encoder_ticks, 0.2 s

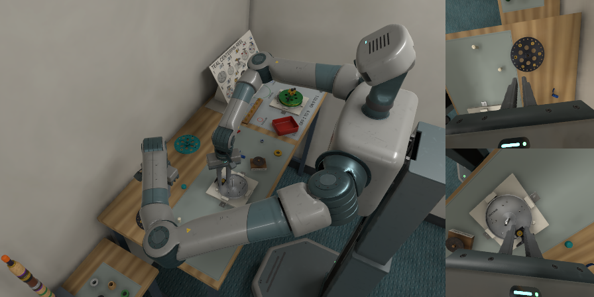R joints 81 11 -109 103 -105 72 -37, 492 27 37, 0 0 -100, 73 68 0, 23. L joints 67 39 -73 95 72 -93 -37, 631 237 108, 0 0 -100, 100 0 0, 13. Torso joints 834. Base. Camera 85 754 1139, 33 -59 -73, -87 -49 -1
2964,2178,806,3223,858,2867,1624,23,2806,2490,1222,3127,2868,984,1625,13,834,0,0,2048

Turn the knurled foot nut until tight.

2981,2174,782,3224,869,2845,1389,29,2805,2491,1221,3126,2868,986,1624,13,835,0,0,2048
